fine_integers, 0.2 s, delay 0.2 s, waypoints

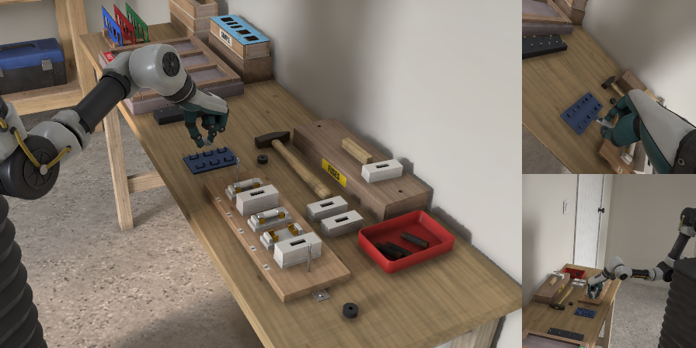R 482 -321 889, 0 -2 -100, 89 -45 1, 2, tips 15 34 124, 16 58 126, 7 44 64, -10 41 57, -22 41 52. Base. Camera -443 -849 1504, 77 33 -55, 41 -91 1
48200,-32072,88852,26675,16354,-133,188,1532,3403,12422,1583,5763,12550,675,4419,6380,-1006,4132,5668,-2160,4121,5166,0,0,0

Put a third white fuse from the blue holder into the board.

45259,-37759,90852,23633,20082,-188,0,1634,4578,12073,1798,4505,12123,676,4518,6250,-1024,4344,5545,-2118,4102,5202,4,61,1
